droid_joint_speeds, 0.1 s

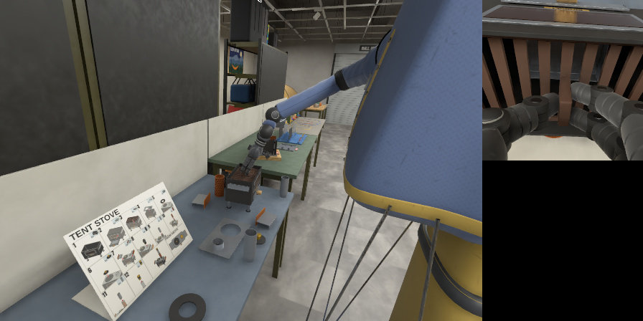R joints 73 74 -105 108 -39 -19 15, 687 -509 201, 37 9 -92, -17 98 3, 6, tips 0 -13 176, 15 15 178, -15 16 178. Torso joints 897. Base. Camera 182 664 721, 39 -85 -34, -90 -43 5

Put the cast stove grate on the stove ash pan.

[-0.19, -0.09, -0.02, -0.14, 0.22, -0.02, -0.10, 1.00, 0.000, 0.000, 0.000, 0.000, 0.000, 0.000, 0.000, 0.000, 0.000, 0.000, 0.000, 0.000, 0.00]
